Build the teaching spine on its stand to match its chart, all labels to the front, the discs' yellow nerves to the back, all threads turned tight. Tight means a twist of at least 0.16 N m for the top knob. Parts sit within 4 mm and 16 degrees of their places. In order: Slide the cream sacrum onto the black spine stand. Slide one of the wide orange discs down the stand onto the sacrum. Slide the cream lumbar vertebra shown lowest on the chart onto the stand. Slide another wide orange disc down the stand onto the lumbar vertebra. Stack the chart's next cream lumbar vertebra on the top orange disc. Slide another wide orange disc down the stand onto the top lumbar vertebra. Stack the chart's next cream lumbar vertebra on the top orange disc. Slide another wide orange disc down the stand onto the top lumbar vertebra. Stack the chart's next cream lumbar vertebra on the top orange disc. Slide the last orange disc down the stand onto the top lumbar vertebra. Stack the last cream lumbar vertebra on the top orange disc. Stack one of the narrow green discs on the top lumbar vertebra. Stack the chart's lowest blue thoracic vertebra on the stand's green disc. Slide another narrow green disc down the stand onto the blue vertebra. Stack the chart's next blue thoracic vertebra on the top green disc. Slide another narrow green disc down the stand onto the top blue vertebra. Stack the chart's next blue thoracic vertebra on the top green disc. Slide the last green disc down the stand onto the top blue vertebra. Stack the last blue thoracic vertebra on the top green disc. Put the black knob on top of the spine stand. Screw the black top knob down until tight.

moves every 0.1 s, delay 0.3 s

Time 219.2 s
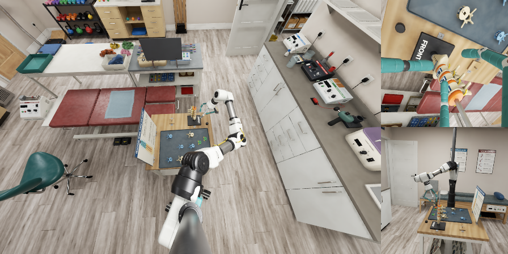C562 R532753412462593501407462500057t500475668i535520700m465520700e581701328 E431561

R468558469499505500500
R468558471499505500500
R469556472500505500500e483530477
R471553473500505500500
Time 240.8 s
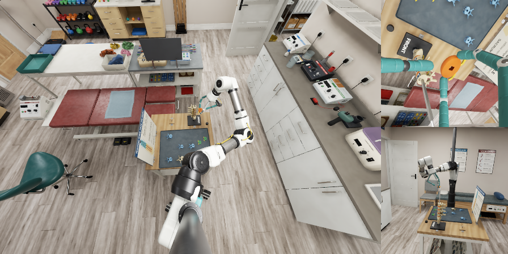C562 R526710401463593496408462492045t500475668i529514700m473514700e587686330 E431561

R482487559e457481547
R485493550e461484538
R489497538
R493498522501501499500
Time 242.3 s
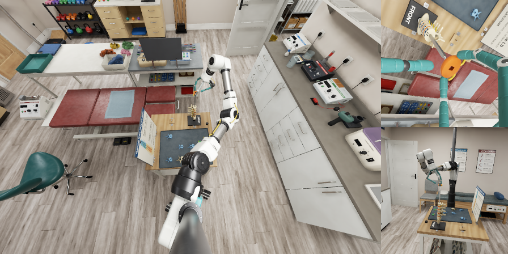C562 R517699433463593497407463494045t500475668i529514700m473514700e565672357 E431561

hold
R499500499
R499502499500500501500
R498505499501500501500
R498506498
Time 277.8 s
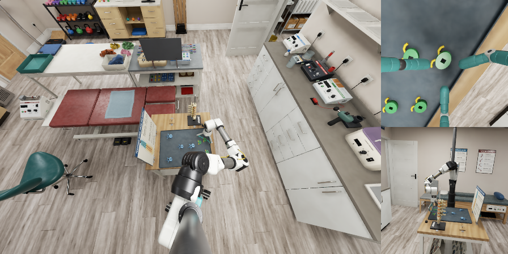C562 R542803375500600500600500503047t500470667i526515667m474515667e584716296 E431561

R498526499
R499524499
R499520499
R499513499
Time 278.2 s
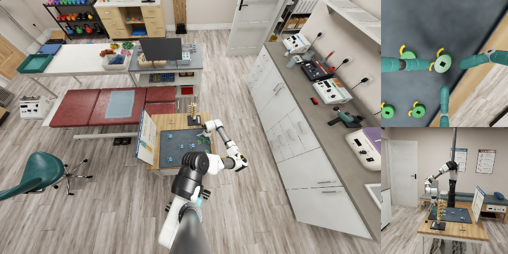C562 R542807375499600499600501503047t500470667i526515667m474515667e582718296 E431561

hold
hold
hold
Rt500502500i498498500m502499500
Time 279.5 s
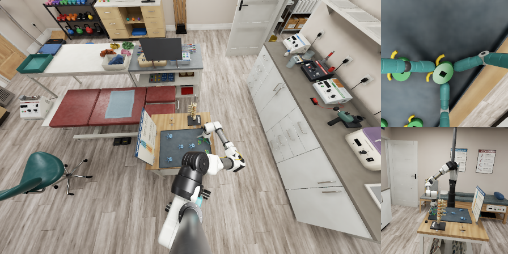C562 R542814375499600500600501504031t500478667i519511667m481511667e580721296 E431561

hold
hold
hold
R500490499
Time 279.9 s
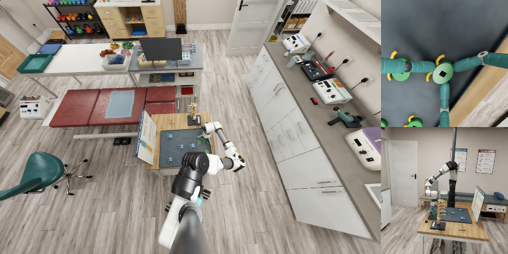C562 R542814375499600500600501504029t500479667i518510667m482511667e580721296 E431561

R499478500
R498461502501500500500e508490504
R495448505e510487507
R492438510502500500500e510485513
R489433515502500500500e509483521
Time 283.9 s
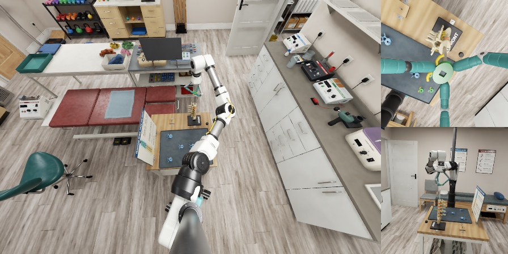C562 R514705433499600500600501506029t500479667i518510667m482511667e558668362 E431561

R501520498e500511498
R500520498e499513498
R500522498e500513497
R500525499i498500499m501498499e501510497
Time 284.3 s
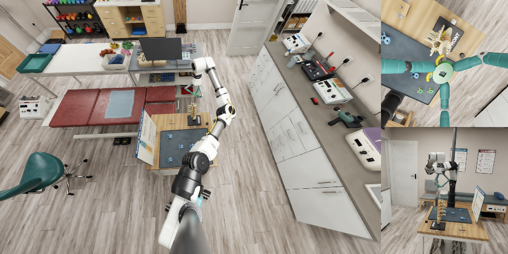C562 R514710433497600499600503508029t500479667i518510667m482511667e560670361 E431561

R500533498e504509495
R500541498
R501546498
R501546498
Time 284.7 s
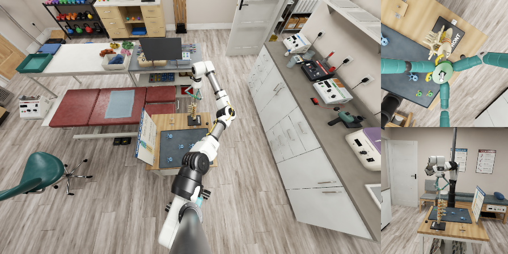C562 R514717433497600499600503508029t500478667i518509667m482510667e561674360 E431561

R501539498
R500529498501500501500
R500517498
hold
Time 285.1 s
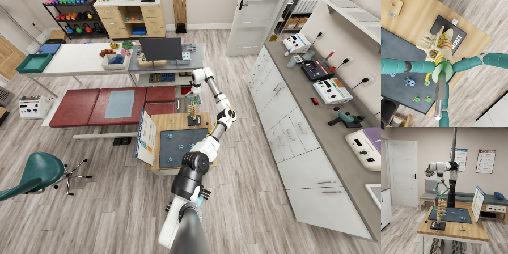C562 R514731433498600499600502508029t500478667i518510667m482510667e562677358 E431561

hold
hold
hold
Rt500501499i499499500m501500500
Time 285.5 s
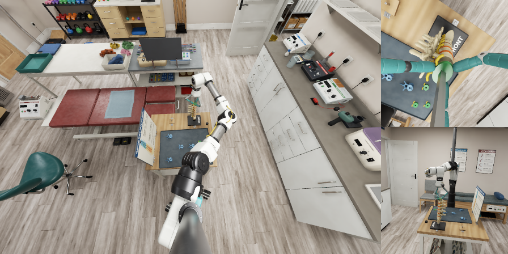C562 R514739433497600499600503508029t500478667i518510667m482510667e563680357 E431561

Rt500500499i499500500m501500500
Rt500499500i501501500m499500500
Rt500498500i502501500m498501500
Rt500498501i502501500m497501500
Rt500497500i503502500m497502500
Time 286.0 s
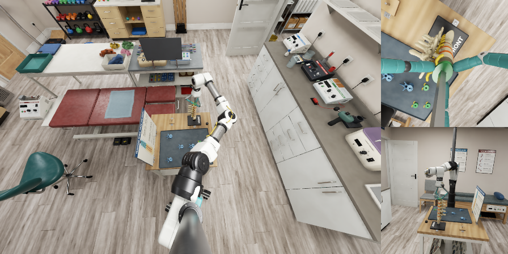C562 R514739433497600499600503508030t500478666i518510667m482510667e563680357 E431561

Rt500495500i506504500m494503500
Rt500495500m495503500
hold
hold
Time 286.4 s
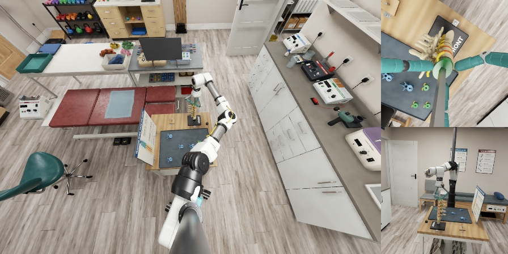C562 R514739433497600500600503508037t500474667i521512667m478512667e563680357 E431561

R501494498
R501487497
R506482490
R512483479
R521489465502500500500
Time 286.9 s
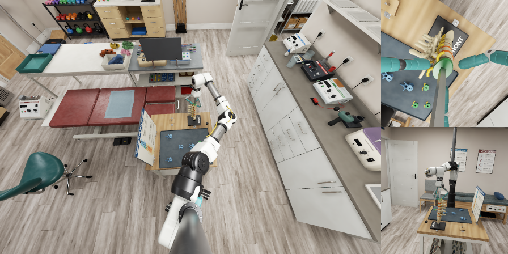C562 R514739433497600500600503508047t500470667i526515667m474514667e563680356 E431561

R529497452506500500500
R530506444510502500500
R524517439512505500500
R506526444511510501500
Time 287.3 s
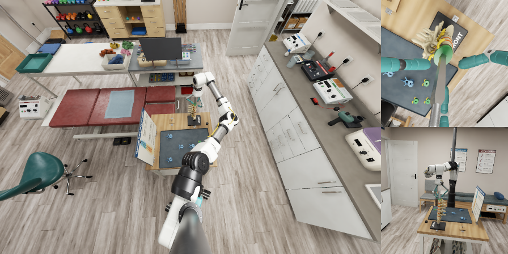C562 R517735428497600500600503508047t500470667i526515667m474514667e568681353 E431561

R481535455506515501500
R460541468501520501500
R447544478498522501500
R443545482496523501500e473522518
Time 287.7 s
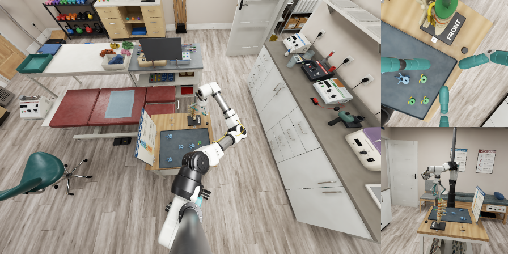C562 R525739411497599513600503504047t500470667i526515667m474515667e581692334 E431561

R443544482496523502500
R444544481496523502500
R443543481497523502500
R443543481497524502500
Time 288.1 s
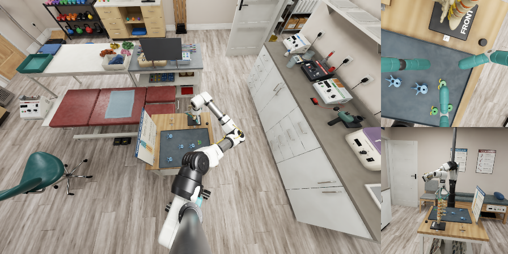C562 R512753402499599514598504481047t500470667i526515667m474515667e578699334 E431561

R444543482497524502500e460526514
R444543482496524502500e457529511
R444543481496523502500e455532507
R444544481497523502500e453533503
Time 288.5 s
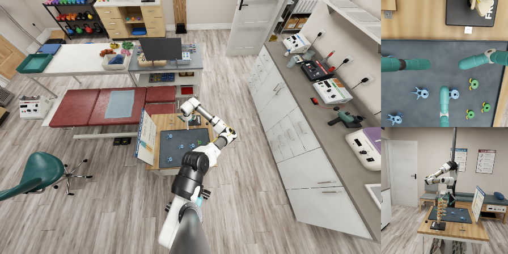C562 R494767396501600510590504456047t500470667i526515667m474515667e567707340 E431561

R444544481497523502500e451534499
R445543482497523502500e451532496
R446541482497522502500e455523500
R453536484498520502500e460518500
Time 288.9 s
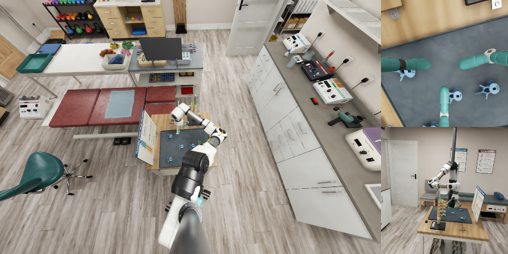C562 R476782390501600505575502433047t500470667i526515667m474515667e553716343 E431561

R462529486498517501500
R473521489499512501500
hold
hold
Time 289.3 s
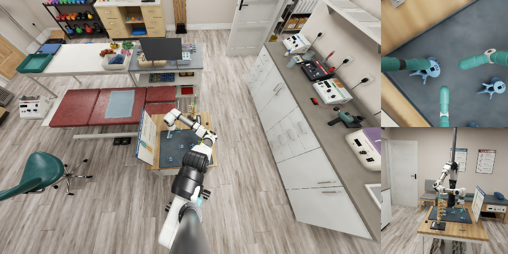C562 R459796384501600501556500417047t500470667i526515667m474515667e538725342 E431561

hold
hold
R501507499500501501500
R501515500
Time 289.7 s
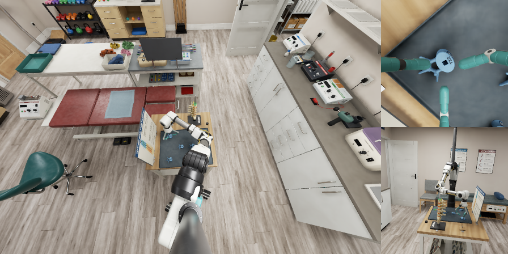C562 R452802382501600500547500412047t500470667i526515667m474515667e532728341 E431561

R501522500500502500500
R501523500
R500521499
R501517498
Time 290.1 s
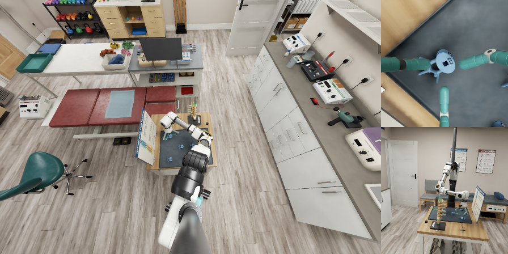C562 R452804382500600500546500411047t500470667i526515667m474515667e532729341 E431561

R501510498
hold
hold
R500499499
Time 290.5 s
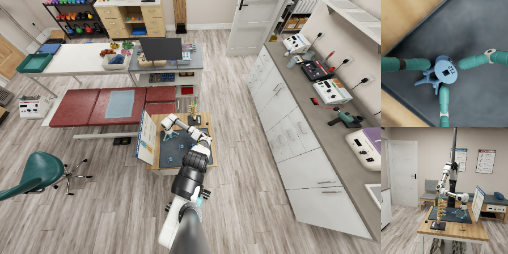C562 R452811382500600500545500411047t500470667i526515667m474515667e531730339 E431561

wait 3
Rt500502500i498499500m502499500
Rt500504500i496498500m504498500
Rt500504500m504498500
Rt500504500i496498500m504498500
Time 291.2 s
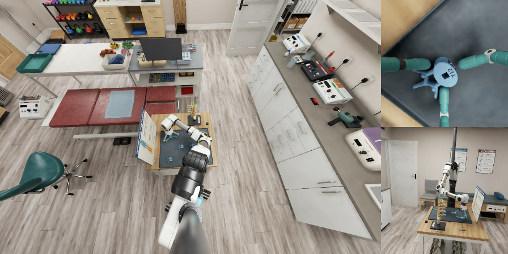C562 R452813382500600500545500411047t500470667i526515667m474515667e531731339 E431561

Rt500504500i496498500m504498500
Rt500504501i496497501m504498501
Rt500501500i500500501m504498500
Rt500502499i498498499m502499499
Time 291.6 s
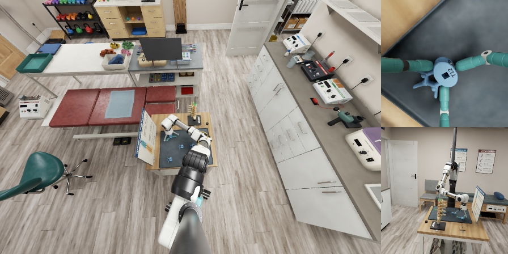C562 R452813382500600500545500411036t500476667i521512667m479512667e531731339 E431561

Rt500505497i494496496m506497496
Rt500507496i491495495m507496495
R501497499t500505497i493496497m506496497
R501489499
R501478499
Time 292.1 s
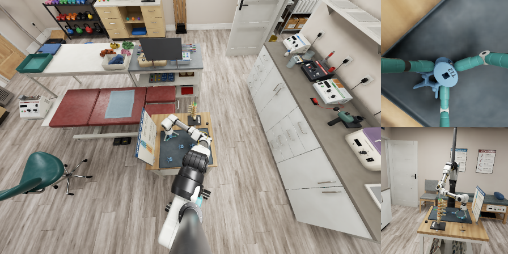C562 R452813382500600500545500411032t500477667i520511667m481511667e531731339 E431561

R503462500t500505498e507492507
R508450502501499500500i494496497e512488510
R515440506e519481514
R523436510502499500500i493496497m507496497e528467524
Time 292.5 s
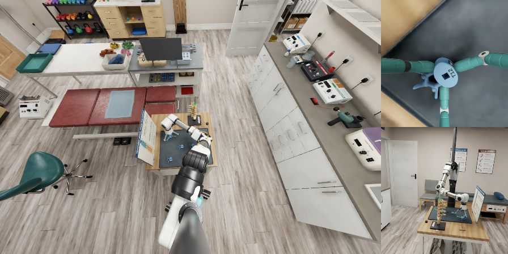C562 R452810382500600500545500411031t500478666i519511667m481511667e531730340 E431561

R528435512502499500500t500506497i493496496e532461525
R531435514503498500500i492495496m508496496e533462521
R533436514503498500500t500507497i491495496e533459519
R534437514503498499500m508495496e533457518
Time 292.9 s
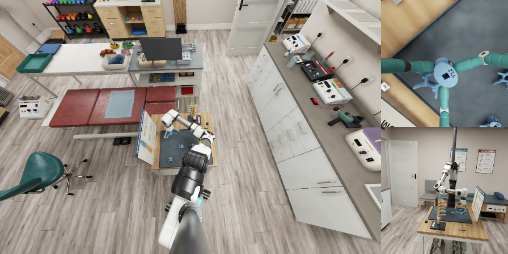C562 R456793384500600502546501411031t500478666i519511667m481511667e537724344 E431561

R534437515503498499500e533452518
R534437515502498499500e531453514
R533436515503498500500e530452511
R533436514503498500500e528455507
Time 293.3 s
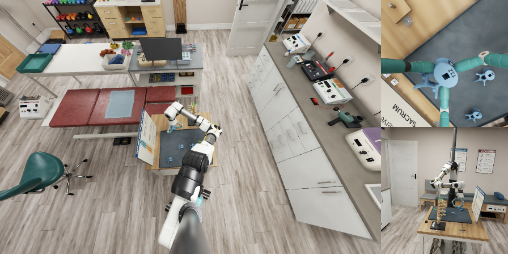C562 R466773390499600505547505412031t500478666i519511667m481511667e548711350 E431561

R533436514503498499500e525461504
R533436514503498499500e519474500
R533437515503498499500e516477499
R534437515503498499500e514478499
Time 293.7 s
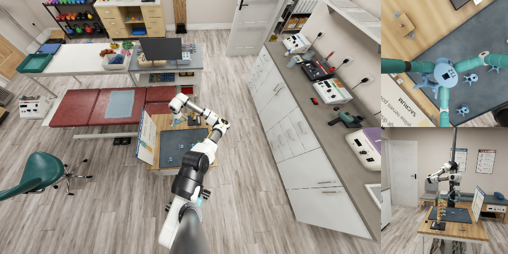C562 R477753395499600509549508413031t500478666i519511667m481511667e558696354 E431561

R534437515503498499500e511480500
R534437515503498499500e507485501
R534439518502498499500e504485503
R535442523e505476505
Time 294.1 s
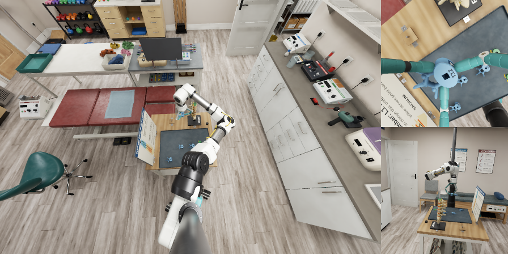C562 R488733401499599512551511415031t500478666i519511667m481511667e564688353 E431561

R535451534498498499500e502467509
R534462544495498499500e497462513
R531476552492498499500e487465518
R527488555490499499500e479469521
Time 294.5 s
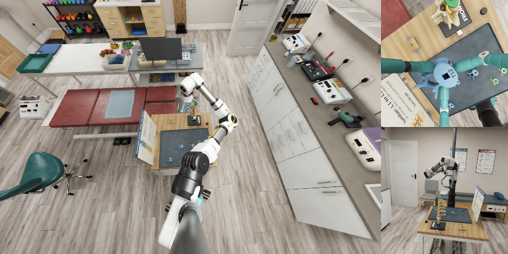C562 R499713407498599515553513416031t500478666i519511667m481510667e566683354 E431561

R521495549491499499500e476473521
R516498538493499499500e478480517
R510499522
hold
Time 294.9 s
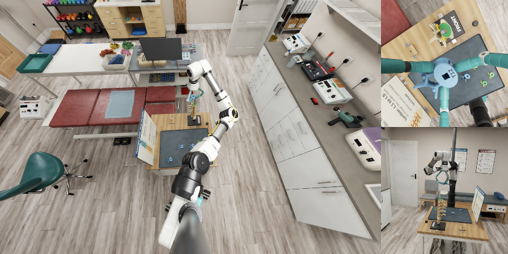C562 R509704423499600506555506417031t500478666i519511667m481510667e564671359 E431561

hold
hold
R500499498501501499500
hold
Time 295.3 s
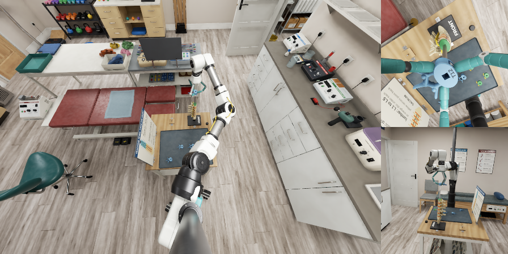C562 R513704432499600499556500417031t500478666i519511667m481510667e558666362 E431561

hold
hold
R500504499
R500511499499500501500e497506501
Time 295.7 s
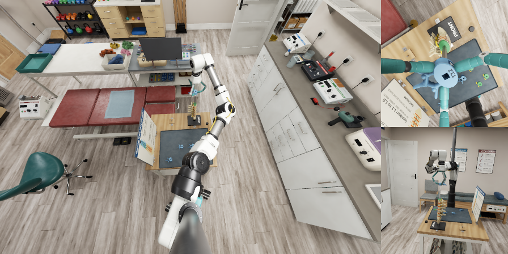C562 R513704432500600500555500417031t500478666i519511667m481510667e558666362 E431561

R500517499t500506498m509496496e498509500
R500520498
R500520498
R500520498
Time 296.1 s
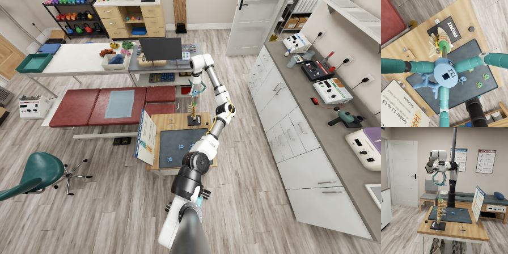C562 R513705432500600500555500416031t500478666i519511667m481510667e558667362 E431561

R499521498
R500525498
R500532498
R500540498
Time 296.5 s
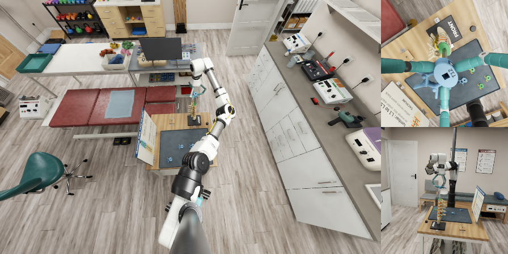C562 R513712432500600499555499416031t500478667i519511667m481511667e559670361 E431561

R501546498
R501546498
R501539498e499516497
R501529498e498515497
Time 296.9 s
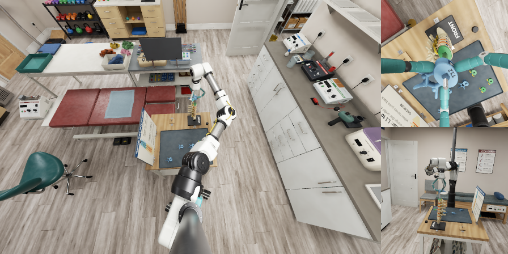C562 R513722432500600499555499416031t500478667i519511667m481511667e561673360 E431561

R500517498
hold
hold
Rt500504498i494496497m506497497
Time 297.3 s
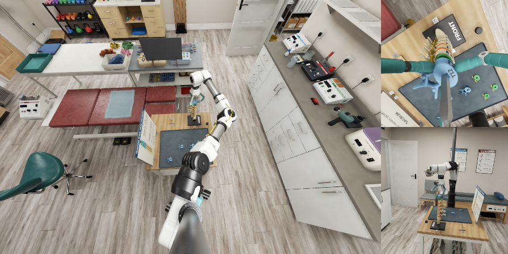C562 R513736432500600499555499416031t500478667i518511667m481511667e562677358 E431561

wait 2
Rt500502500i497498499m503499499
Rt500501500i499500500m501500500
Rt500499500i501501500m499501500
Ri501501500m499501500
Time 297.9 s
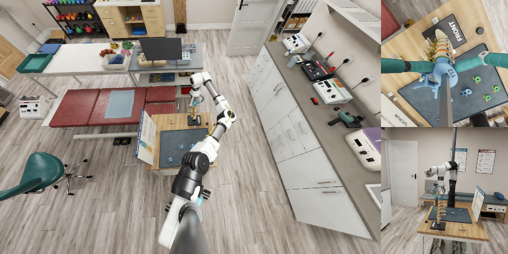C562 R513738432500600499555499416031t500478667i519511667m481510667e562679358 E431561

Rt500498500i502501500m498501500
Rt500497500i502501500m498501500
Rt500494500i505503500m495503500
hold
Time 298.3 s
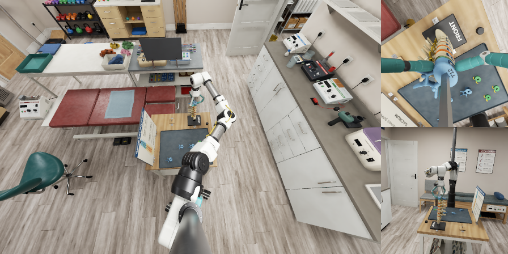C562 R513738432500600499555500416034t500476667i520512667m480511667e562679358 E431561

hold
Rm499501500
R500495498i501500500
R500487497
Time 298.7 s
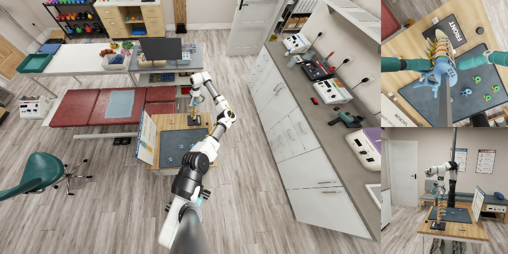C562 R513738432499600499555500416045t500470667i524515667m475514667e562679358 E431561

R498483489
R496483477
R493489462502501500500
R490495449505501500500
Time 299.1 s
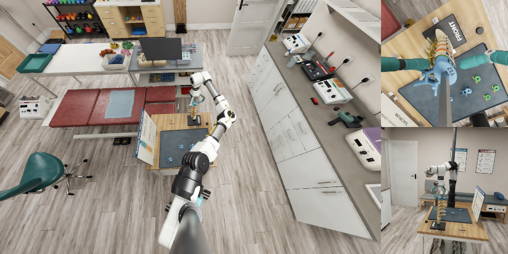C562 R513736432499600499555500416047t500470667i526515667m474515667e562679358 E431561

R489504440509499500500
R490512433512497500500
R494523435511492501500
R501533444507486500500
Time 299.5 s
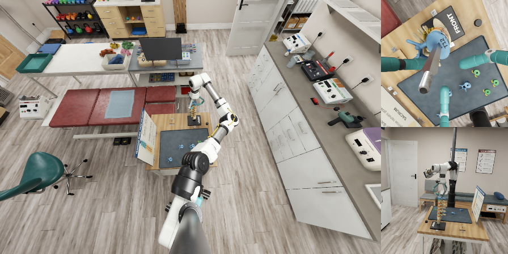C562 R511733421500600503554503416047t500470667i526515667m474515667e566682353 E431561

R507541455503481500500
R512545465499478499500
R514547470497476499500e513523464
R515547472497475498500e510523466
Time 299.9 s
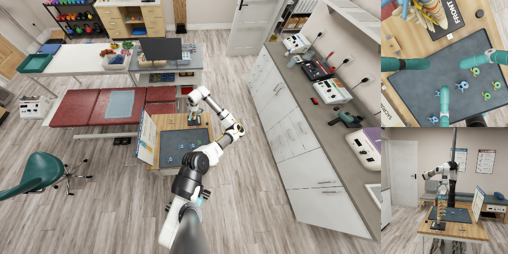C562 R509741403499599515562512423047t500470667i526515667m474515667e577692340 E431561

R514547473497475498500e506526466
R514547473497475498500e504526467
R514547473497476498500e504521469
R514547473497476498500e502523468
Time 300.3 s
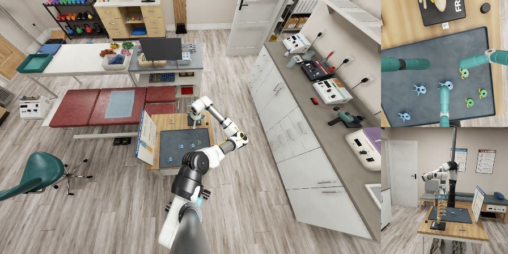C562 R514756393497599512581510442047t500470667i526515667m474515667e583698328 E431561

R514547473497476498500e501520469
R514547473497475498500e502514472
R514547473497475498500e501512474
R515547473497475498500e499514474
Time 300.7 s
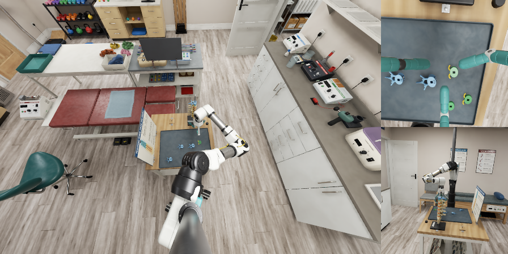C562 R519772384496600508594506465047t500470667i526515667m474515667e585705317 E431561

R514546474497476498500e499513476
R513544475497477498500e501507482
R512539477498480498500e503501488
R510532481498483498500e503499493
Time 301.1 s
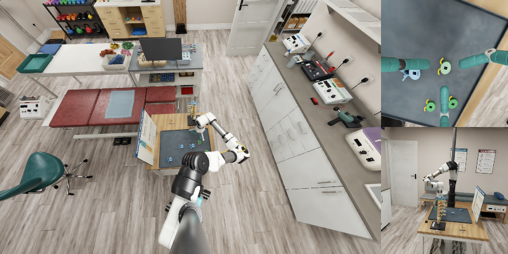C562 R524788376497600503600503493047t500470667i526515667m474515667e585710307 E431561

R507522487499488499500
R503512492
hold
hold
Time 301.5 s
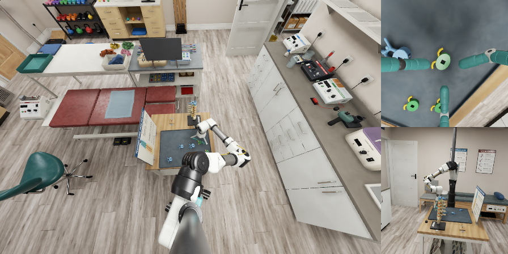C562 R528800369499600500599501515047t500470667i526515667m474515667e586711302 E431561

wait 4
R498499501
R497499501
hold
hold
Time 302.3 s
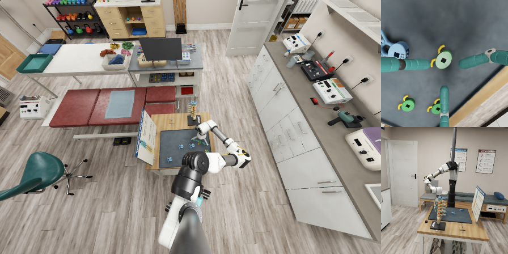C562 R528803367499600500598501519047t500470667i526515667m474515667e587711301 E431561

hold
R499507500
R500516500
R500524500
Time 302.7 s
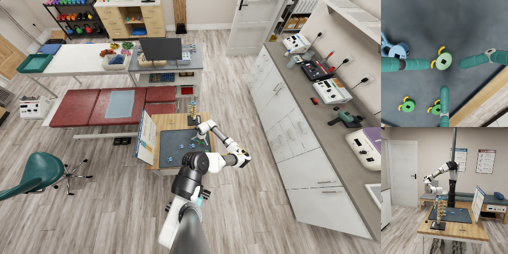C562 R528803368499600500598501519047t500470667i526515667m474515667e586712301 E431561

R500526499
R499524499
R499520499
R499513499
